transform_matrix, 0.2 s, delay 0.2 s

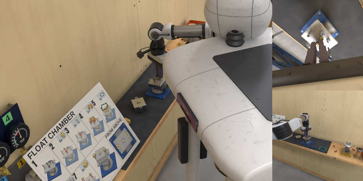R 691 89 98, -1 0 -100, 95 30 -1, 8. Base. Camera -643 449 1004, 80 -14 -58, -25 -96 -10
matrix: -0.300 0.954 -0.009 0.691 0.954 0.300 0.003 0.089 0.005 -0.008 -1.000 0.098; gripper: 0.008
base: 0.000 0.000 0.000

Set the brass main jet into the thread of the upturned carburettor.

matrix: 0.247 0.969 -0.002 0.692 0.969 -0.247 -0.005 0.088 -0.005 -0.001 -1.000 0.098; gripper: 0.023
